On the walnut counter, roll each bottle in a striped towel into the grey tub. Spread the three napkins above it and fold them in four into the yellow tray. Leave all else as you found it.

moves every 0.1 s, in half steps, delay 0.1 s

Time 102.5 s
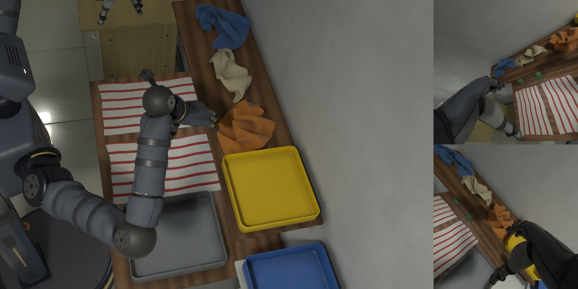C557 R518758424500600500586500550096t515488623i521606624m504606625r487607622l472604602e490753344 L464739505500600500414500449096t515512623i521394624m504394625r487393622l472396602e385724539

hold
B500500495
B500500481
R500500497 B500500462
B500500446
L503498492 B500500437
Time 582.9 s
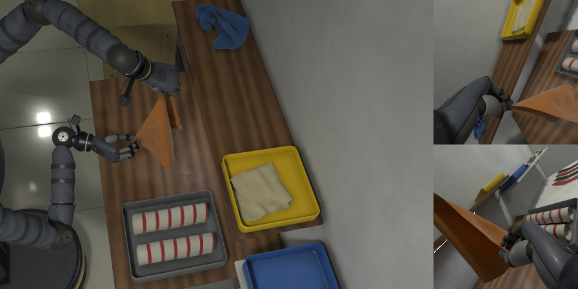C557 R476830458582517555556500417005t515537624i521557625m504558625r487553622l473555609e424855381 L500773465505591540401500512000t513456624i523450626m505449627r488453621l473451610e411735500

Ri500501500l500505500
hold
hold
hold
hold
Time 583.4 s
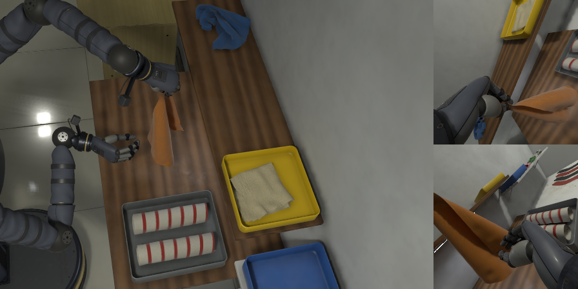C557 R476830458582518555556500417009t515535625i521559625m504558625r487559622l473561609e424855381 L500773465505591540401500512000t513456624i523450626m505449627r488453621l473451610e411735500

hold
hold
hold
hold
hold
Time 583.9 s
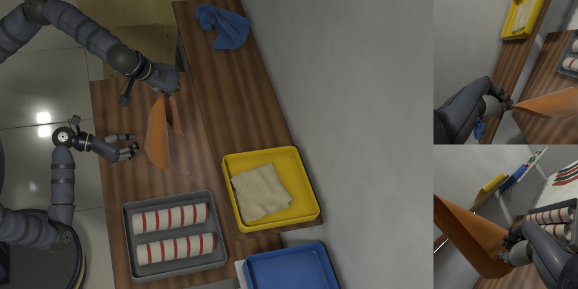C557 R476830458582518555556500417009t515535625i521559625m504558625r487559622l473561609e424855381 L500773465505591540401500512000t513456624i523450626m505449627r488453621l473451610e411735500

hold
hold
hold
hold
hold
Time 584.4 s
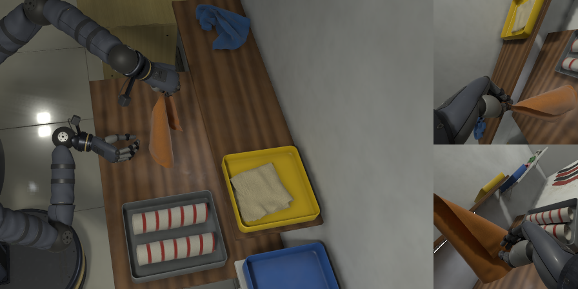C557 R476830458582518555556500417009t515535625i521559625m504558625r487559622l473561609e424855381 L500773465505591540401500512000t513456624i523450626m505449627r488453621l473451610e411735500

hold
hold
hold
hold
hold
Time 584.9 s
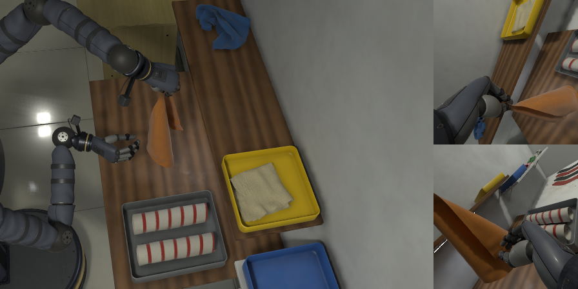C557 R476830458582518555556500417009t515535625i521559625m504558625r487559622l473561609e424855381 L500773465505591540401500512000t513456624i523450626m505449627r488453621l473451610e411735500

hold
hold
hold
hold
hold
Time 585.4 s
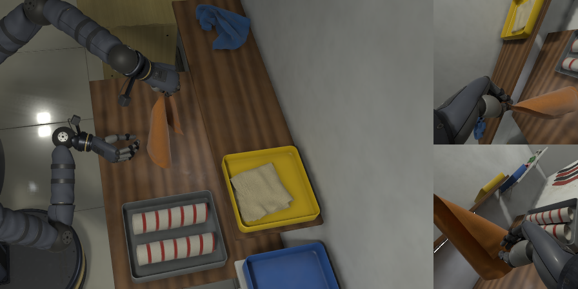C557 R476830458582518555556500417009t515535625i521559625m504558625r487559622l473561609e424855381 L500773465505591540401500512000t513456624i523450626m505449627r488453621l473451610e411735500

hold
hold
hold
hold
hold
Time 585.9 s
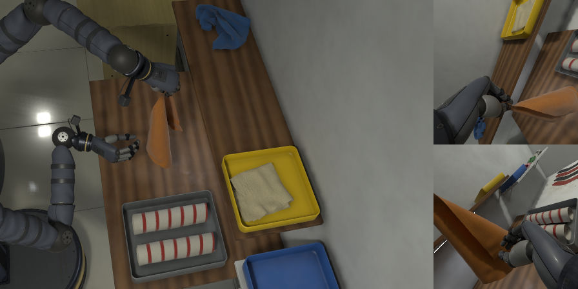C557 R476830458582518555556500417009t515535625i521559625m504558625r487559622l473561609e424855381 L500773465505591540401500512000t513456624i523450626m505449627r488453621l473451610e411735500

hold
hold
hold
hold
hold
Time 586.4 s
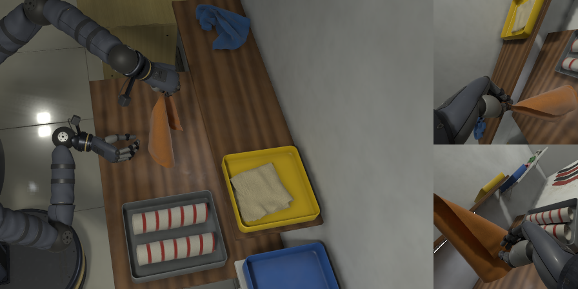C557 R476830458582518555556500417009t515535625i521559625m504558625r487559622l473561609e424855381 L500773465505591540401500512000t513456624i523450626m505449627r488453621l473451610e411735500

hold
hold
hold
hold
hold
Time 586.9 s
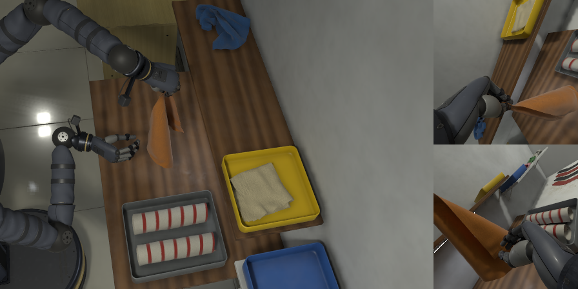C557 R476830458582518555556500417009t515535625i521559625m504558625r487559622l473561609e424855381 L500773465505591540401500512000t513456624i523450626m505449627r488453621l473451610e411735500

hold
hold
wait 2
R500498500
R500496500m500501500r500501500l499501500 L500500500500498500500
R501494498 L499500502500494500500
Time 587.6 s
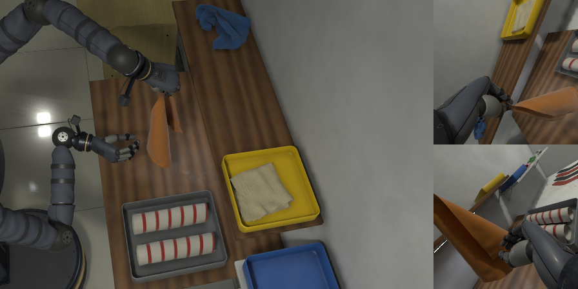C557 R476830458582518555556500417009t515535625i521559625m504559625r487559622l473561609e424855381 L500773465505591540401500512000t513456624i523450626m505449627r488453621l473451610e411735500

R501492498t500499500i500501500l500501500 L499500502498492499500
R501490498500498500500 L499498502498492499500
R501486498t500499500i500502501m500501500r500501500l500501500 L499498502497490500500
R502482497 L499498502497486500500
R504480495t500498500i500501500m500502500r500502500l500502500 L498500503498484499500
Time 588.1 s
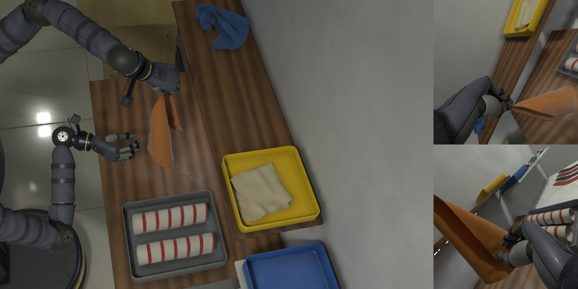C557 R477828457581518556557500418011t515534625i521560625m504560626r487560622l473562609e425855381 L500773466502592540400501505000t513456624i523450626m505449627r488453621l473451610e412735499

R504478495500498500500 L498500503498482499500
R504476495t500498500i500502500m500502500r500502500l500502500 L498500506497478500500
R506472495500498500500i500502500 L498500506497476500500
R506472495500498500500t500498500i500502500m500502500r500502500l500502500e516488499 L498500506496476499500
R506472495e518488499 L498500506497476498500
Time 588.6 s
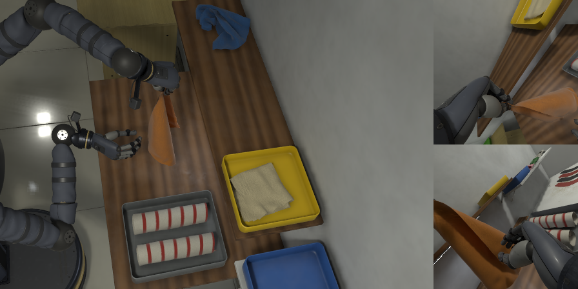C557 R478821456580518557558500418016t515531625i521562626m504562626r487563622l473565609e427852381 L499773467495593537401501485000t513456624i523450626m505449627r488453621l473451610e413735494

R505472496500498500500t500498500i500502500m500502500r500502500l500502500 L498500506498476499500
R504472495500496500500 L496498505497476500500i496517492
R504470495t500498500i500502500m500502500r500502500l500502500 L496498505496478499500
R505472494l500501500 L498500506497478498500
R505474496500498500500i500502500m500502500l500501500 L498500506498478499500
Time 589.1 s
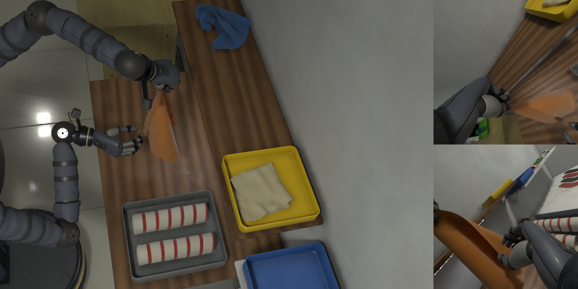C557 R479813455579518559560500420021t515528625i521565626m504565626r487566622l473568609e430850382 L498773468489594532407501464000t512456624i522449626m505449627r488453621l473451610e415736490

R505476496i500501500m500501500r500501500 L496500505497480500500
R505478496t501499500i500501500m500501500l500501500 L498500503497484500500
R502482497500498500500 L498500503498486499500
R501486498t500499500i500501500r500501500l500501500e510490497 L498500503498488499500e509510494
R502488497 L499498502498490499500
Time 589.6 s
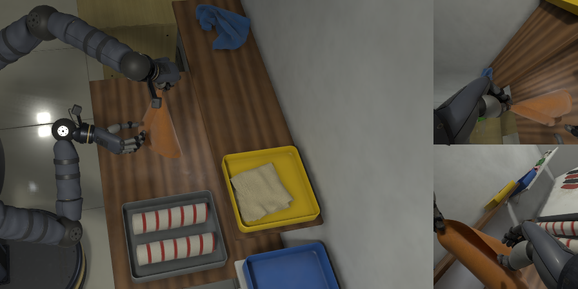C557 R480808454578518560561500421024t515527625i521567626m504567626r487567622l473569609e433848383 L498773470484595528414501449000t512456624i522449626m505449627r488453621l473451610e416737488

R502490497 L500500503499492502500
R501494498 L499500502500494500500e509512502
R500496500 L500500500500496500500e508512503
Le504506501
hold
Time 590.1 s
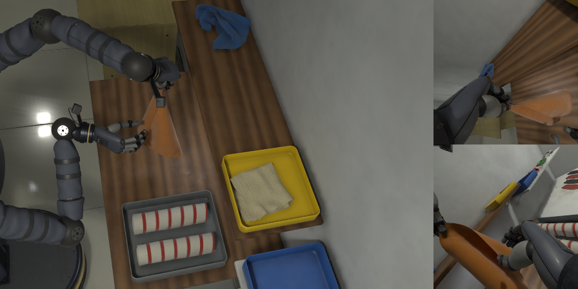C557 R481806454578518560561500421025t515527625i521567626m504567626r487568622l473569609e433847383 L498773470483595526417500444000t512456624i522449626m505449627r488453621l473451610e418739487

hold
hold
hold
hold
hold
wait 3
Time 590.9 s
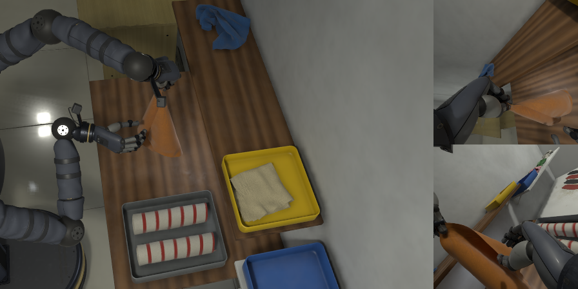C557 R481806454578518560561500421025t515527625i521567626m504567626r487568622l473569609e433847383 L498773470483595526417500444000t512456624i522449626m505449627r488453621l473451610e418739487

hold
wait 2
R502498501
R503496502
R509494504501502498500
R515494506501504498500
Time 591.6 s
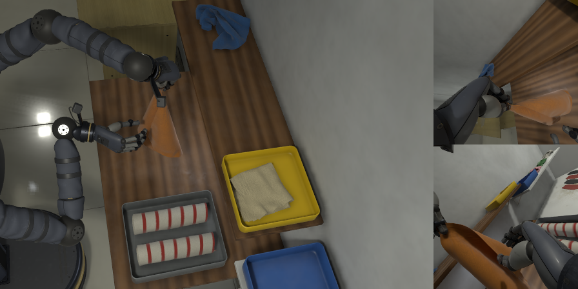C557 R482805454578517560561500420025t515527625i521567626m504567626r487568622l473569609e434847383 L498773470483595526417500444000t512456624i522449626m505449627r488453621l473451610e418739487

R518492509500506500500
R520490510500506500500
R520490510500506500500
R520492510500506500500
R518494509500506500500
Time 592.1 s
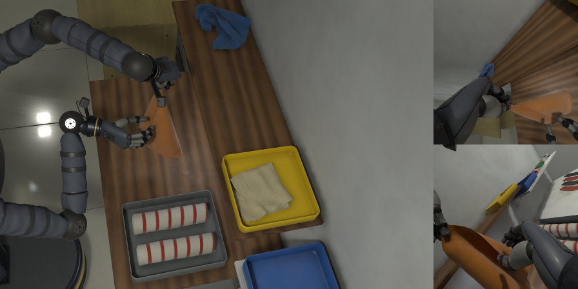C557 R487803456582517555556500417025t515527625i521567626m504567626r487568622l473569609e435844388 L498773470483595526417500444000t512456624i522449626m505449627r488453621l473451610e418739487

R518496506500506500500i500499500r500499500l500499500
R519498504498506499500e510488507
R518500506t500502500m500499500r500498500l500498500e509488504
R516500505500504500500i500498500m500498500e510488503
R515498503t500503500i500496500m500496500r500497500l500497500e513486502
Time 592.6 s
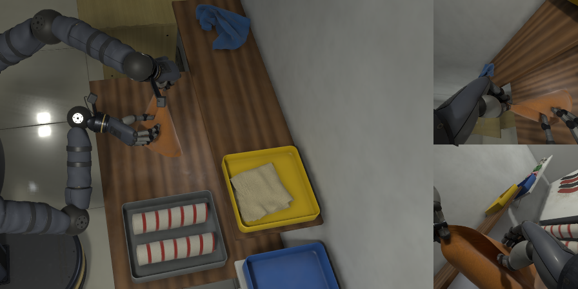C557 R492803458584517551552500415022t515528625i521566626m504566626r487566622l473568609e437841390 L498773470483595526417500445000t512456624i522449626m505449627r488453621l473451610e418739487

R514498505t500506498i500496499m500498499e512488501
R514500505t500504500i500496500m500496500r500496500l500497500e506492499
R510500503t500506498i500497499m500498499r500494500l500494500
R506500502t501514496i500493498m500496499
Rt502523491i499488496m500494498r500495499l500495500
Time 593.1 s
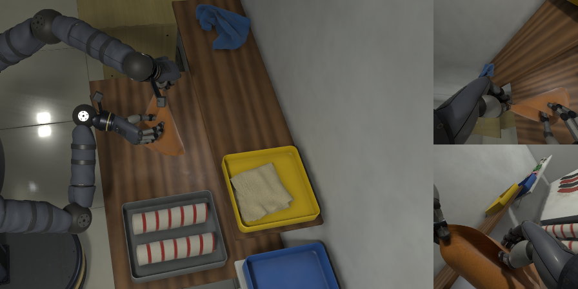C557 R496803459584517551552500414007t515538622i521559624m504561624r487559622l473561609e439839390 L498773470483595526417500444000t512456624i522449626m505449627r488453621l473451610e418739487

Rt502516494i500491497
Rt502512495i500492497m501496499
R500500500i500491497r500498500l500498500
R502500501m500497499
Rt501510496l500498500
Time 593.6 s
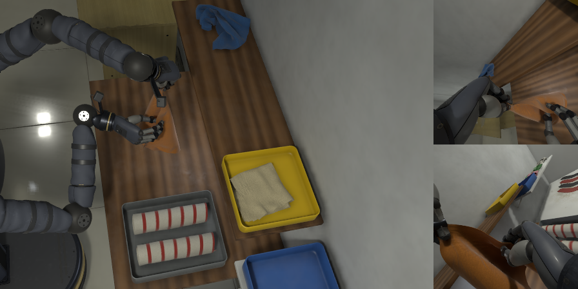C557 R496803459584517551552500414000t516546620i521557624m504557624r487555621l473557609e439839390 L498773470483595526417500444000t512456624i522449626m505449627r488453621l473451610e418739487

Rt501508497i499491497r500499500
Rt501506498i499492498r500499500
Rt500505499i499493498m500498500l499499500
Rt500504499r500499500
Rt500502500i500495499r500498500l500499500
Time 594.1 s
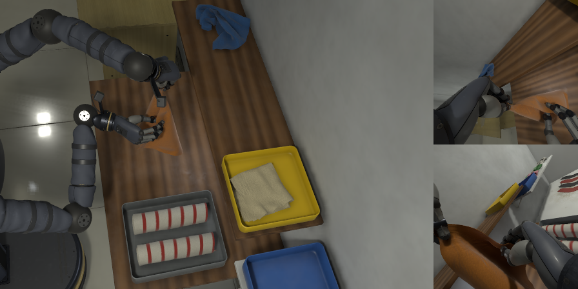C557 R496803459584517551552500414000t516545621i521557625m504556624r487554621l472556609e439839391 L498773470483595526417500444000t512456624i522449626m505449627r488453621l473451610e418739487

Rt500499501i500496499m500499500l500499500
Rt500498501i500497499l500499500
Rt500498501r500499500l500498500
Rt500497501i500499500
Rm500501500
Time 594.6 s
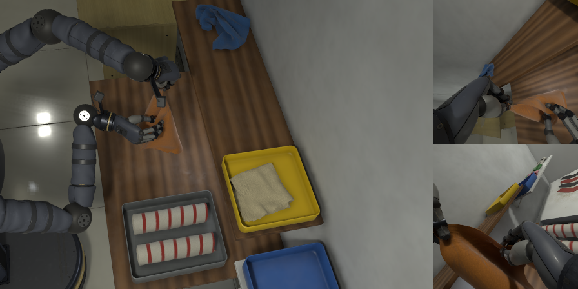C557 R496803459584517551552500414000t515542623i521555625m504556625r487552621l472554609e439839391 L498773470483595526417500444000t512456624i522449626m505449627r488453621l473451610e418739487

Rt500498501
hold
Rt500498500
Rr500499500
Rt500499500
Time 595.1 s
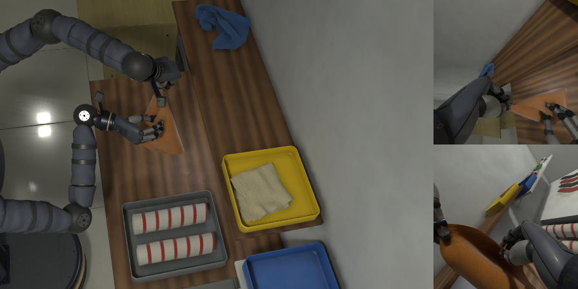C557 R496803459584517551552500414002t515539624i521555625m504556625r487551621l473553609e439839391 L498773470483595526417500444000t512456624i522449626m505449627r488453621l473451610e418739487

hold
Ri500501500
hold
hold
hold
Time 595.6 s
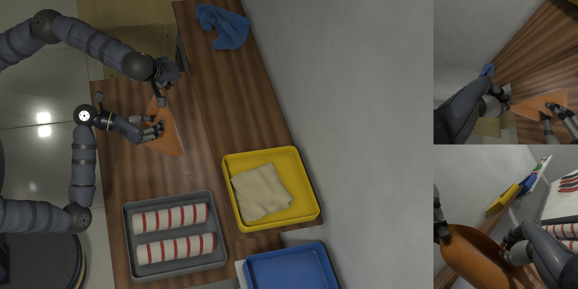C557 R496803459584517551552500414003t515538624i521556625m504556625r487551621l473553609e439839391 L498773470483595526417500444000t512456624i522449626m505449627r488453621l473451610e418739487

hold
hold
hold
hold
hold
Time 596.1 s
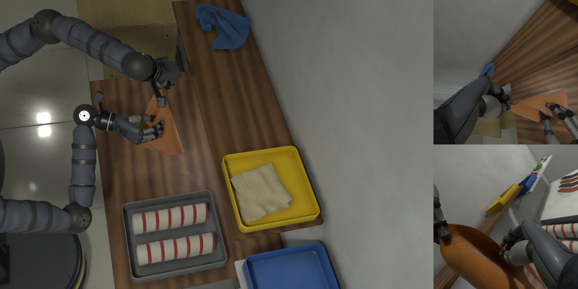C557 R496803459584517551552500414003t515538624i521556625m504556625r487551621l473553609e439839391 L498773470483595526417500444000t512456624i522449626m505449627r488453621l473451610e418739487

hold
hold
hold
hold
hold
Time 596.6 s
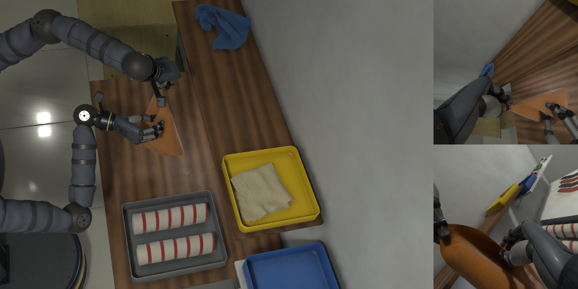C557 R496803459584517551552500414003t515538624i521556625m504556625r487551621l473553609e439839391 L498773470483595526417500444000t512456624i522449626m505449627r488453621l473451610e418739487

hold
hold
hold
hold
hold
hold
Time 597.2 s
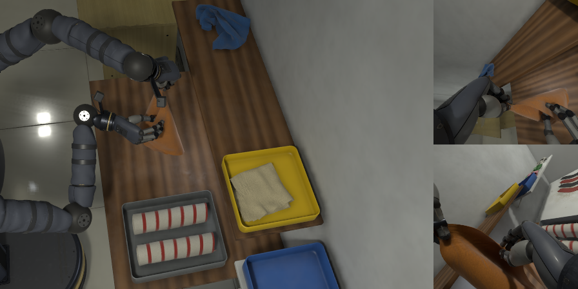C557 R496803459584517551552500414003t515538624i521556625m504556625r487551621l473553609e439839391 L498773470483595526417500444000t512456624i522449626m505449627r488453621l473451610e418739487

hold
hold
hold
hold
hold
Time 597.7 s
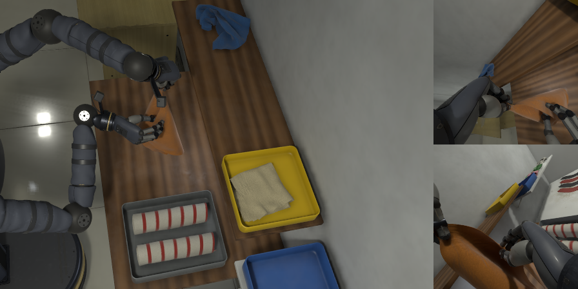C557 R496803459584517551552500414003t515538624i521556625m504556625r487551621l473553609e439839391 L498773470483595526417500444000t512456624i522449626m505449627r488453621l473451610e418739487

hold
R499502502
R497506500
R496510499
R496514499
R494520501
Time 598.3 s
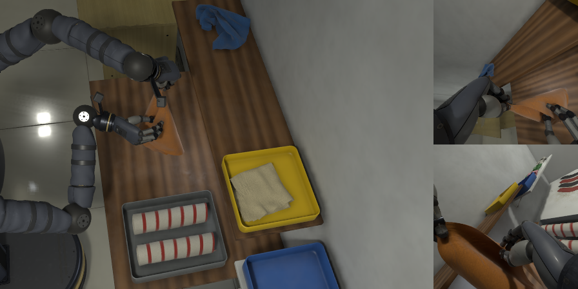C557 R495805459584517551552500415003t515538624i521556625m504556625r487551621l473553609e438840390 L498773470483595526417500444000t512456624i522449626m505449627r488453621l473451610e418739487

R493524500500502500500
R493524500
R493524500
R494524501
R493524502e495508494
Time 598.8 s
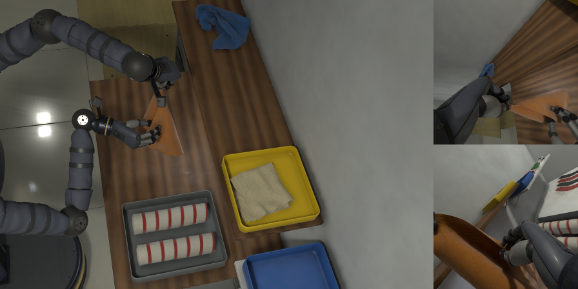C557 R493811459585517550551500414003t515538624i521556625m504556625r487551621l473553609e435844389 L498773470483595526417500444000t512456624i522449626m505449627r488453621l473451610e418739487

R492524501e498508493
R493524500e495510494
R494524501e491510496
R493524502e491508496
R493524502
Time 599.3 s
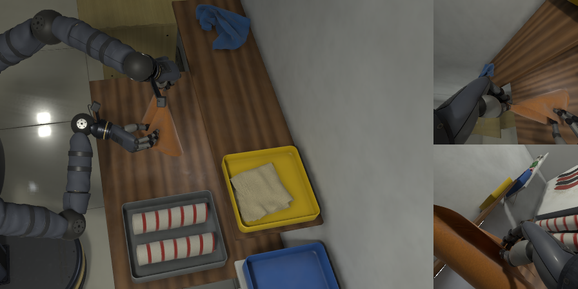C557 R492818460585517550551500414003t515538624i521556625m504556625r487551621l473553609e433846387 L498773470483595526417500445000t512456624i522449626m505449627r488453621l473451610e418739487

R493524502
R494522501
R494518501
R497512500
R497508500
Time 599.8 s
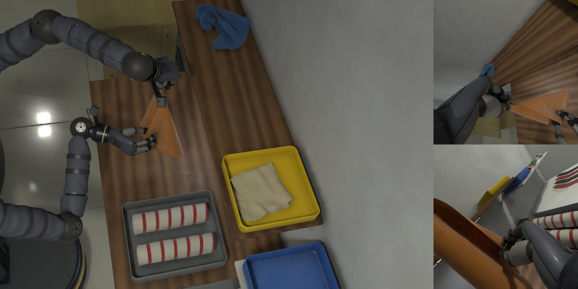C557 R490823460585517550551500414003t515538624i521556625m504556625r487551621l473553609e431848386 L498773470483595526417500444000t512456624i522449626m505449627r488453621l473451610e418739487

hold
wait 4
R500502500
R498504499
R498508499
R496510499
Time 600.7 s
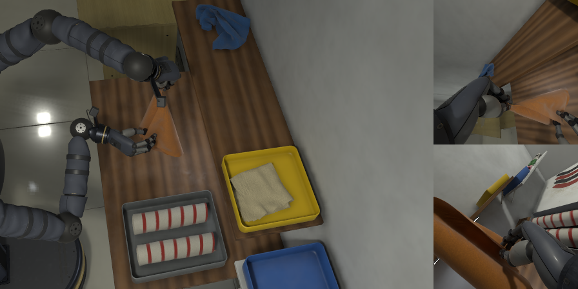C557 R490824460585517550551500414003t515538624i521556625m504556625r487551621l473553609e431849386 L498773470483595526417500444000t512456624i522449626m505449627r488453621l473451610e418739487

R496514499
R494516498
R494518498
R496516499
R496516499e499502494
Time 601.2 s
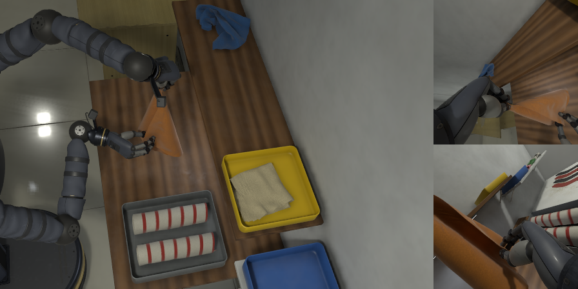C557 R489827460585517550551500414003t515538624i521556625m504556625r487551621l473553609e429850385 L498773470483595526417500444000t512456624i522449626m505449627r488453621l473451610e418739487

R496516499
R496514499
R496514499
R496510499
hold
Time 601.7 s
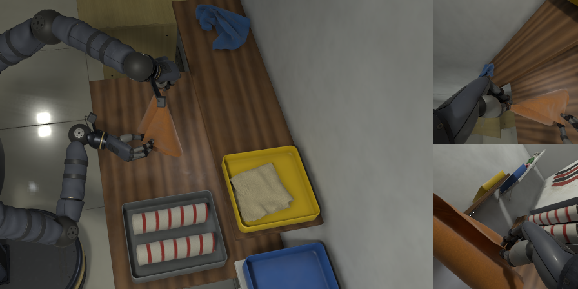C557 R488832459585517550551500414003t515538624i521556625m504556625r487551621l473553609e428852383 L498773470483595526417500444000t512456624i522449626m505449627r488453621l473451610e418739487

hold
R500500500
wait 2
Rt501506498i500497499m500498500
Rt502515495i499492498m501496499
R499500502t503523490i499488495m501493497
Rt503523489i499487494
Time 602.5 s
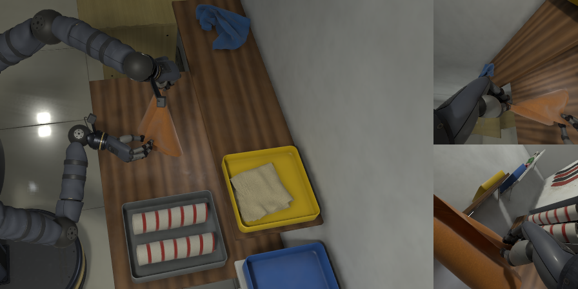C557 R488832459585517550551500414000t515543623i521555625m504554624r487551621l473553609e428852383 L498773470483595526417500444000t512456624i522449626m505449627r488453621l473451610e418739487

Ri499486494l500499500
R498500499m500495498
hold
hold
hold
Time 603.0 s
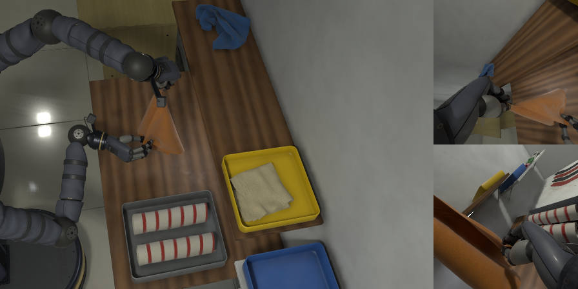C557 R488832460585517550551500414000t515545622i521555625m504554624r487551621l473552609e428852383 L498773470483595526417500444000t512456624i522449626m505449627r488453621l473451610e418739487

hold
hold
hold
hold
hold
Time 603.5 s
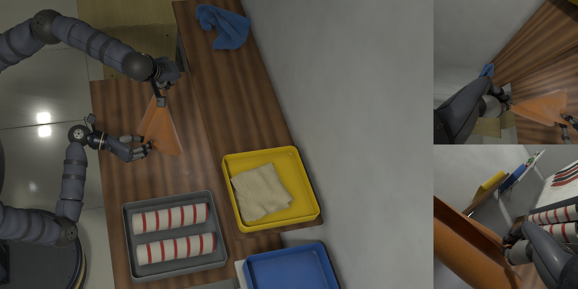C557 R488832460585517550551500414000t515545622i521555625m504554624r487551621l473552609e428852383 L498773470483595526417500444000t512456624i522449626m505449627r488453621l473451610e418739487

hold
hold
hold
hold
hold
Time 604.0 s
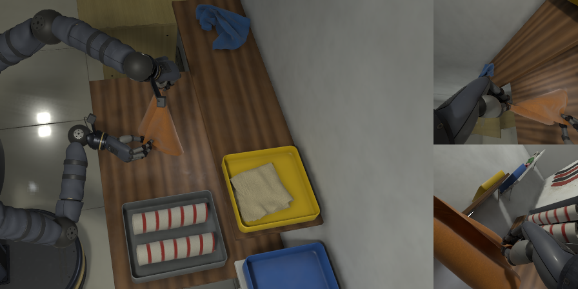C557 R488832459585517550551500414000t515545622i521555625m504554624r487551621l473552609e428852383 L498773470483595526417500444000t512456624i522449626m505449627r488453621l473451610e418739487

hold
hold
hold
hold
hold
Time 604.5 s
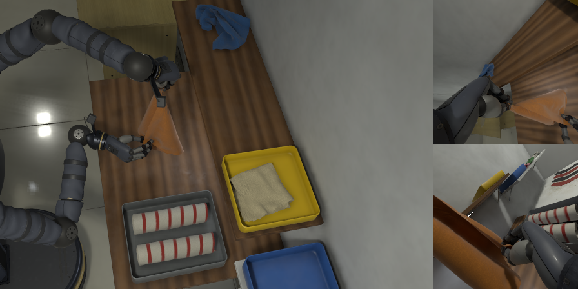C557 R488832459585517550551500414000t515545622i521555625m504554624r487551621l473552609e428852383 L498773470483595526417500444000t512456624i522449626m505449627r488453621l473451610e418739487

hold
hold
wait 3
L499500502
R498498499499498502500 L496500502498500499500
R498496499496496502500 L494498505498502499500
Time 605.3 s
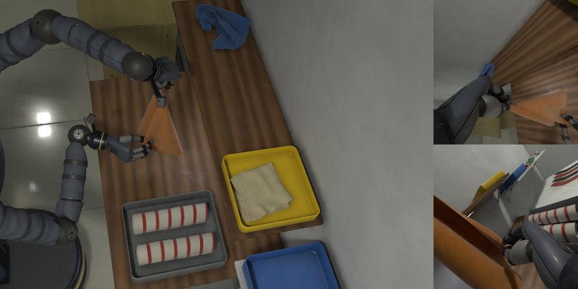C557 R488832459585517550551500414000t515545622i521555625m504554624r487551621l473552609e428852383 L498773470483595526417500445000t512456624i522449626m505449627r488453621l473451610e418739487

R497494498494492501500 L491498508496504499500
R496494495492490501500 L490498513496504499500
R495492494488488503500 L488498516496506499500
R493490492486486502500 L483498520496506499500
R492488491485482504500 L479498522493508500500
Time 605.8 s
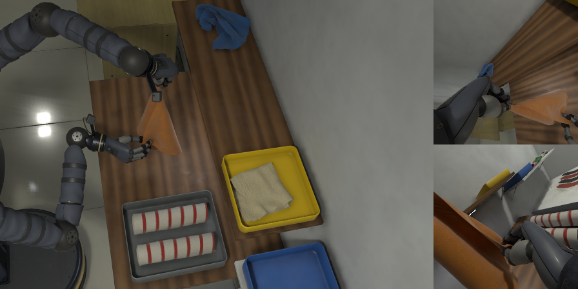C557 R486831459580523556559494419000t515545622i521555625m504554624r487551621l473552609e430851378 L495773473485596523415499448000t512456624i522449626m505449627r488453621l473451610e415738496

R489488492484480505500e519488464 L478500523491508498500
R490486490481480506500 L477502525491510498500
R491486488481480506500 L475504527493510500500
R490486487482478504500 L474504528493510500500
R488486489482478504500 L474506528491508498500
